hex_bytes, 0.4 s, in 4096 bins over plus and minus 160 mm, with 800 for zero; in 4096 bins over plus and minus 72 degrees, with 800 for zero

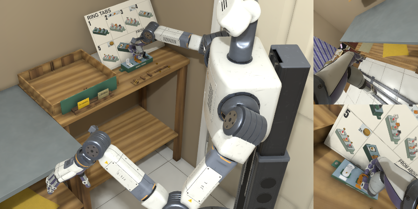R -91 1161 1855, 0 100 0, -68 0 74, 1, tips 18 34 107, 19 54 108, 6 44 65, -10 41 58, -22 41 53. L -273 1067 904, 0 100 0, 100 0 5, 96, tips 15 12 123, 21 -106 124, 4 -106 125, -13 -107 122, -28 -104 102. Camera 1978, 1 62 78, 100 -2 0

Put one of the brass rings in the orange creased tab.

80380C83A800800800FFF800800800800800800800800800800800800800800800800800800800800800000800800800800800800800800800800800800800800800
